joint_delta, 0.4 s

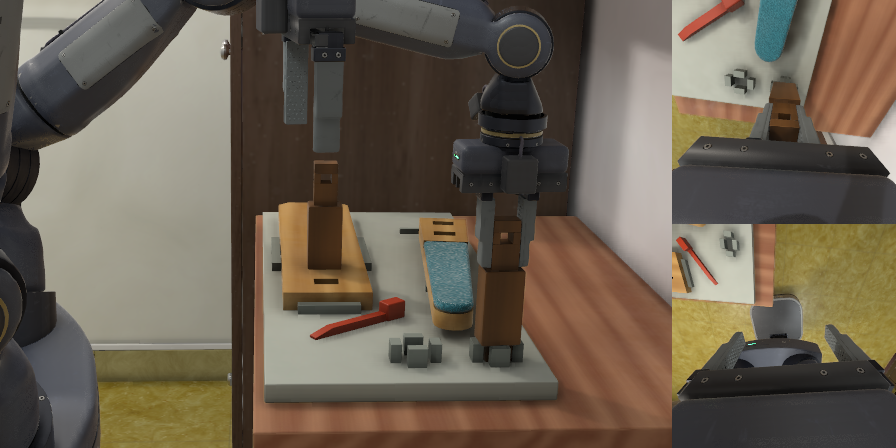R joints -26 11 10 93 -18 89 39, 365 -94 313, 0 0 -100, 0 -100 0, 110. L joints -26 59 -12 51 -9 78 106, 605 28 143, 0 0 -100, 99 -10 0, 29. Torso joints 512. Camera 170 -962 483, 24 93 -28, 97 -24 2

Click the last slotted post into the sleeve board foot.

L497495500489501518499471
